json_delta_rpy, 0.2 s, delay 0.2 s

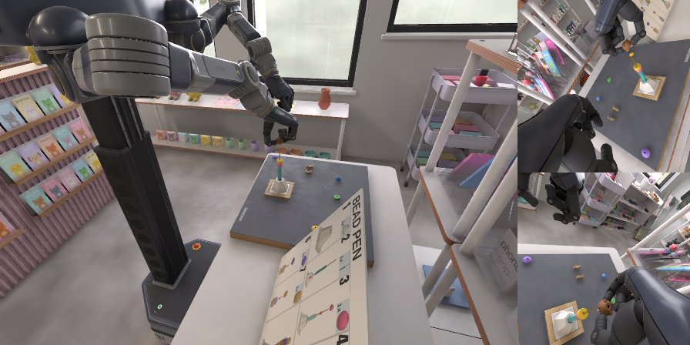R 453 16 200, 1 0 -100, 73 68 0, 9, tips 17 29 107, 18 62 108, 6 43 70, -10 41 63, -21 40 56. L 400 212 203, 0 0 -100, -82 57 0, 15, tips 17 -26 106, 17 -69 108, 6 -43 74, -10 -41 66, -22 -39 59. Base. Camera 602 -642 577, -26 78 -58, 96 29 -4

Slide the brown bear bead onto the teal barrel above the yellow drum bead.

{"right": {"grip": 0.07}}
